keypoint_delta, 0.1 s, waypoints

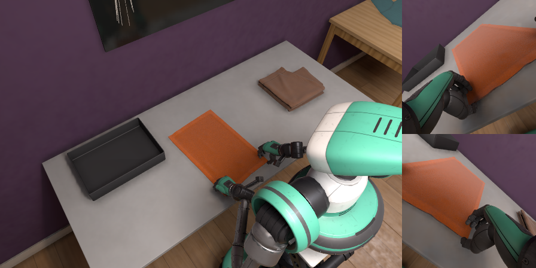R 308 1252 782, -8 100 3, -67 -7 74, 32, tips 15 23 124, 21 70 126, 4 71 125, -13 71 121, -27 73 109. L 113 1254 616, -1 100 8, 59 7 -80, 32, tips 15 -24 124, 21 -70 125, 4 -71 125, -13 -71 122, -28 -73 109. Base. Camera 1279, 0 80 60, 100 0 0

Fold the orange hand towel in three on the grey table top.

R501509499496500504501500496t500500500i500500500m500500500r500500500l500500500 L500509497496499504502500497t500500500i500500500m500500500r500500500l500500500 B500500500
